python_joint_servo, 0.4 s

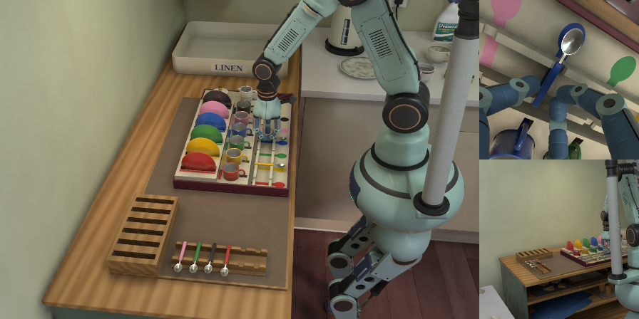R joints 13 19 124 2 34 -104, 371 -88 52, -3 1 -100, 1 100 0, 13, tips 0 -30 146, 6 3 145, -7 3 147. Torso joints 304. Base. Camera 315 1126 940, 9 -77 -63, -99 -12 0
arm.servo_j([0.228, 0.328, 2.162, 0.037, 0.585, -1.816])
arm.gripper.move(0.013)
arm.move_thumb(0.000, -0.030, 0.146)
arm.move_index(0.006, 0.003, 0.145)
arm.move_middle(-0.007, 0.003, 0.147)
torso.move(0.304)
base.move(0.000, 0.000, 0.000)

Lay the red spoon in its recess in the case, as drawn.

arm.servo_j([0.029, 0.242, 2.133, 0.011, 0.694, -1.341])
arm.gripper.move(0.011)
arm.move_thumb(0.000, -0.030, 0.147)
arm.move_index(0.004, 0.002, 0.144)
arm.move_middle(-0.006, 0.003, 0.146)
